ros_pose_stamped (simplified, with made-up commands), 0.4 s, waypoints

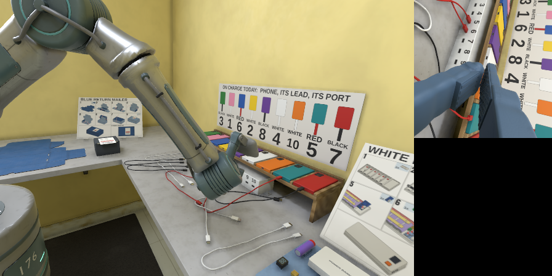R 721 74 159, 41 85 -32, 37 17 92, 2. Base. Camera 516 -496 426, 20 94 -28, 98 -20 4
pose: {position: {x: 0.7215, y: 0.0742, z: 0.1587}, orientation: {x: 0.284, y: 0.762, z: 0.580, w: 0.056}}
gripper: {position: 0.0023}
base: {forward: 0.0000, left: 0.0000, turn_left: 0.000}

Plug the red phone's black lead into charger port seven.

pose: {position: {x: 0.7184, y: 0.0853, z: 0.1574}, orientation: {x: 0.147, y: 0.824, z: 0.542, w: 0.080}}
gripper: {position: 0.0061}
